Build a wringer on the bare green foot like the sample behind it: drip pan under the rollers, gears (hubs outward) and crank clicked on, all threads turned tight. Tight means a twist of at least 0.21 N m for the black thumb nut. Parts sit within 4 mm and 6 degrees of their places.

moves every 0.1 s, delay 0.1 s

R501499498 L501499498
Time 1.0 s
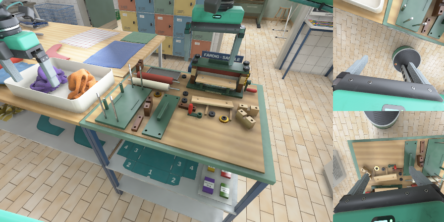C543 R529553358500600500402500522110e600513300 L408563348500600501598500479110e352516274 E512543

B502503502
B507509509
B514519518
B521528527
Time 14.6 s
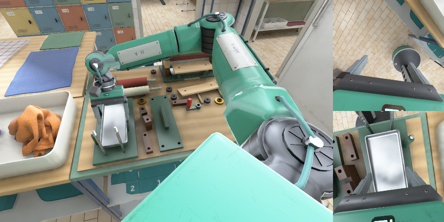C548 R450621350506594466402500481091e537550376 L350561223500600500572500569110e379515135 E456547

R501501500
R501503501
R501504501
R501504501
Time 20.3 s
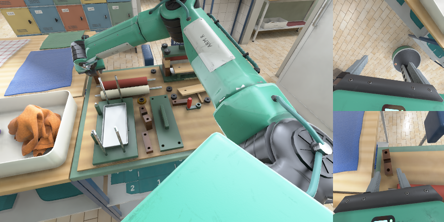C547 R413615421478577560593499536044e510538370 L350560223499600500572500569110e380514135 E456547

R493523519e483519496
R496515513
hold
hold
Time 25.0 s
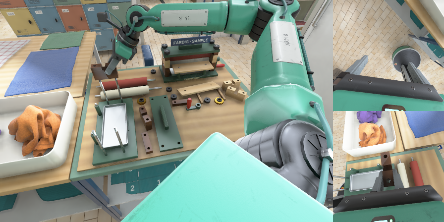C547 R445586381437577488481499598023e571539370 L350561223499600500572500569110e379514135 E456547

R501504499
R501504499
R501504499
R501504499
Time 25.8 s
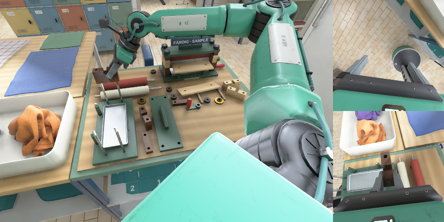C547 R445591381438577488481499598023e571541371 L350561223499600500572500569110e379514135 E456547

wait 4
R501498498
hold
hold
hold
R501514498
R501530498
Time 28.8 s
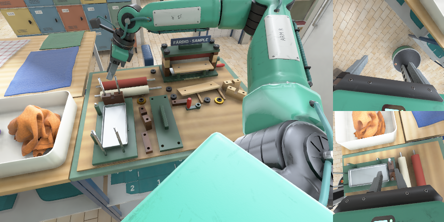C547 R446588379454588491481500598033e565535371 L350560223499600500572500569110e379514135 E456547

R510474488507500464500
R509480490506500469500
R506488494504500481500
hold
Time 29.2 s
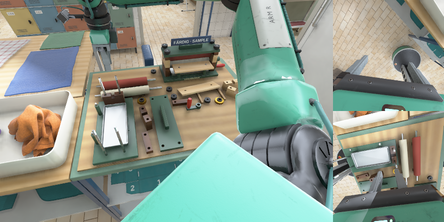C547 R450577374498600500481500598033e546518368 L350561223500600500572500569110e380514135 E456547

hold
hold
hold
hold
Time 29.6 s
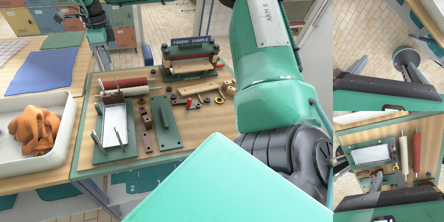C547 R450577374501600500481500598033e542516367 L350560223499600500572500569110e379514135 E456547

R501501500
R501501500
hold
hold
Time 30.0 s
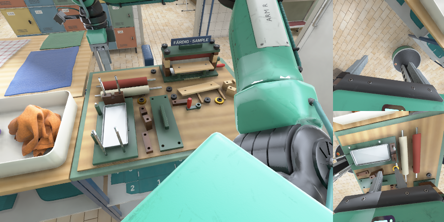C547 R450577374501600500481500598033e542516368 L350560223499600500572500569110e380514135 E456547

hold
B496498500
B485494499
B470488498
B457484496
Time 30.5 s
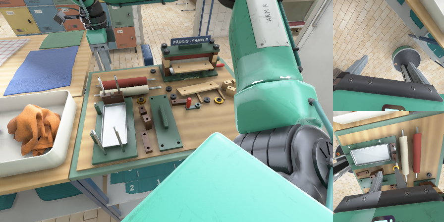C548 R450578374501600500481500598033e544516367 L350561223500600500572500569110e381514134 E456547

B451481496
B453482496
B461484497
B475490498
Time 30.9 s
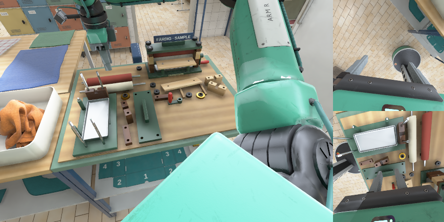C547 R450577374500600501481500598033e541516368 L350560223499600500572500569110e378515135 E456547

hold
hold
hold
hold
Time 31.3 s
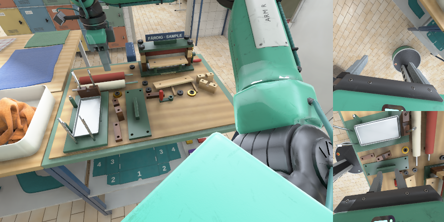C547 R449578375501600500481500598033e541516368 L349560223499600500572501569110e379514136 E456547

hold
hold
hold
hold
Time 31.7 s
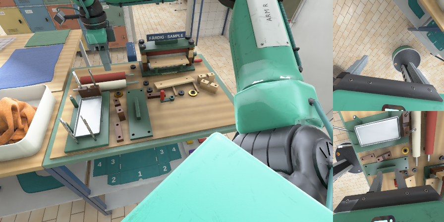C547 R450577374501600500481500598033e542516368 L350560223499600500572500569110e379515135 E456547

hold
hold
R504512498499497506540
R505527497497495512540
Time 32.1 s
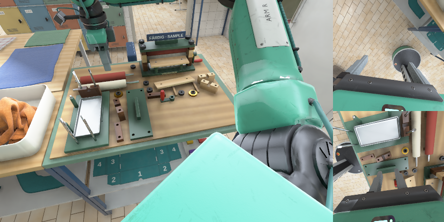C548 R450578374501600500481500598033e542516368 L350561223500600500572500569110e380514135 E456547

R508541496495492517540
R508547496494491520540
R508551495493490522524e540544507
R508550494492490521500e537541503
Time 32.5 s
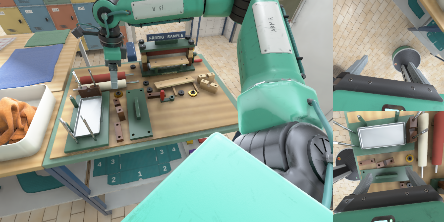C547 R452593373480598494471500596102e555529371 L350560223500600500572500569110e379514135 E456547

R508543493493491518500
R506533495494494514500
R503517497496497508500
R502506498
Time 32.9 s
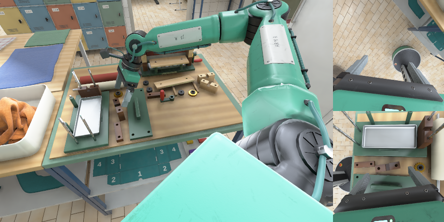C548 R454611371457588481459500591105e568543372 L350560223499600500572500569110e379514135 E456547

R501499499500500501500
hold
hold
hold
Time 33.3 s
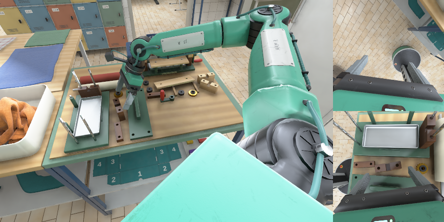C547 R455613370455587479458500591105e570545372 L350560223499600500572500569110e379514135 E456547

hold
hold
hold
R501498499500499500500
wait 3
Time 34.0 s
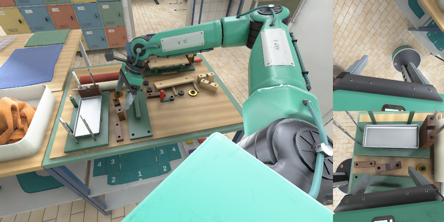C547 R455612370455587479458500591105e570545372 L350560223499600500572500569110e379514135 E456547

R494512496
R488524492500501500500
R486528491
R489522493
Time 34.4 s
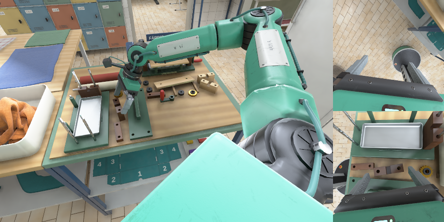C547 R451619368455587479458501591105e566546373 L350560223499600500572500569110e379514135 E456547

R494512496
hold
hold
R502499500500500501460
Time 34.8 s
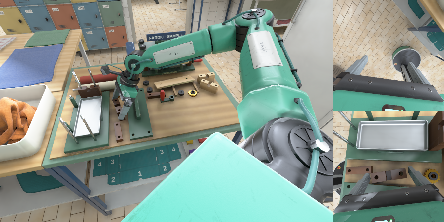C547 R449623367455587479459500591105e562548374 L350560223499600500572500569110e379514135 E456547

R501499500500500500460
R501499500500500500460e497496500
R501499499500500500490e498495500
R501499499500500500490e499498500
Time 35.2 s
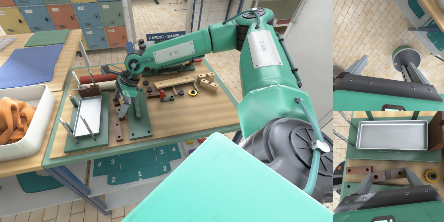C547 R449623367455587479459500591085e562547374 L350560223499600500572500569110e379514135 E456547

R501499499500500500490e497502501
hold
hold
hold
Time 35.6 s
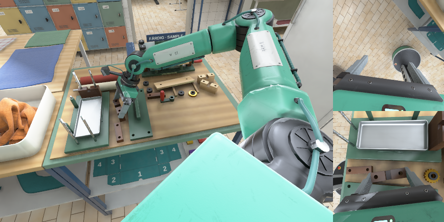C547 R449624367455587479458500591085e562548374 L350561223499600500572500569110e379514135 E456547

hold
hold
R499481498500498500500
R497463493500494500500
R491451480501482500500
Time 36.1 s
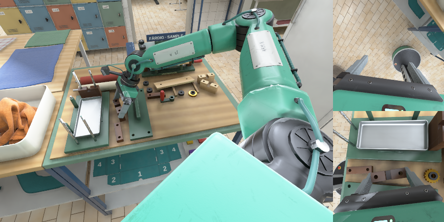C548 R449622367455587479458501591085e563548374 L350561223499600500572500569110e379515135 E456547

R484450467500470500500e471486503
R479449461500462500500e458482503
R478451460500460500500
R479450459500460500500
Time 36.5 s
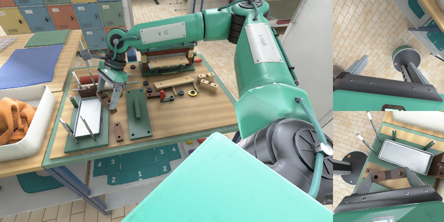C547 R443601356466587464428500569085e553541375 L350560223499600500572500569110e379514135 E456547

R480453459500461500500
R480459460500459500500
R481470462499460500500e438489490
R483491467499465500500
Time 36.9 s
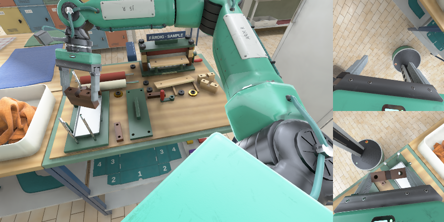C547 R434582340491587451402500518085e531534373 L350560223499600500572500569110e380514135 E456547

R488509475500474500500
R494512486500485500500
hold
R503499500500500501500
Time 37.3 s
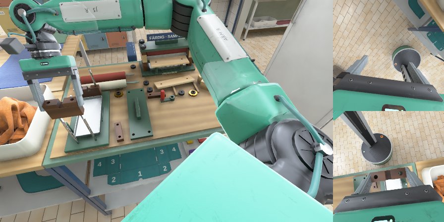C547 R428582329511587451402501479085e514535370 L350561223500600500572500569110e380514135 E456547

R503499500
hold
R501502501502500501500
R502504501504500501500
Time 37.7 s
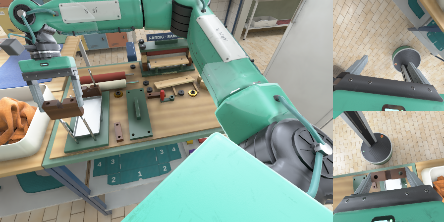C547 R428582329511587451402500479085e514535370 L350560223499600500572500569110e380514135 E456547

R503505501503500501500
R502504501
R502504501
R501504500
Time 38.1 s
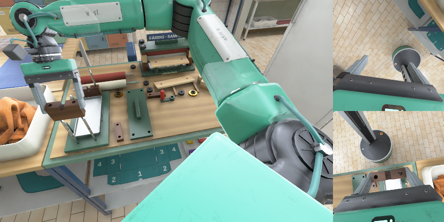C547 R428584329510588454402500479085e515535370 L350560223500600500572500569110e380514135 E456547

R501505500
R501505500
R502504500
R502504500
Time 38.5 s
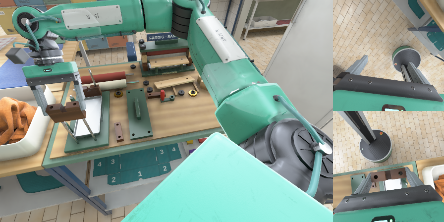C547 R428586329510588454402500479085e514536371 L350560223500600500572500569110e380514135 E456547

R502504500
R502504500
R501504500
R501504500
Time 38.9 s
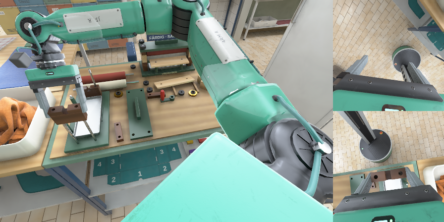C547 R428588329510588454402500479085e514537371 L350560223499600500572500569110e380514135 E456547

hold
R501499500
hold
hold
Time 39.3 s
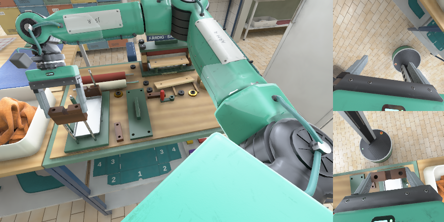C547 R428589330510588454402500479085e514537371 L350560223499600500572500569110e380514135 E456547

R502499500
hold
hold
R501501498
R501502497
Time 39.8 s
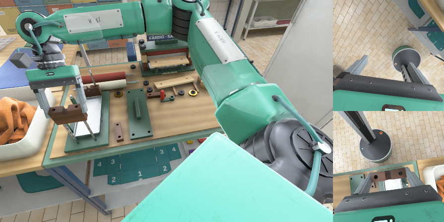C547 R428589330510588454402500479085e514537371 L350560223499600500572500569110e380514135 E456547

R500502498
R499500500
R499499502
R500499503
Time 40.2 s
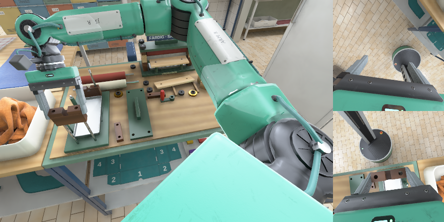C547 R428589329510588454402500479085e514538371 L350560223499600500572500569110e380514135 E456547

R502499503
R503499503
R505499502
R505499501
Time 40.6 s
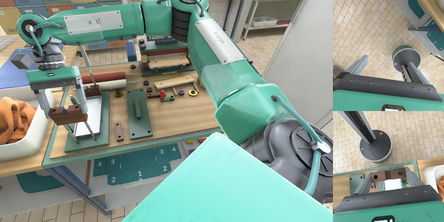C547 R428589330510588454402500479085e514538371 L350560223500600500572500569110e380514135 E456547

R504499499
R503499497
R501499497
R500499498
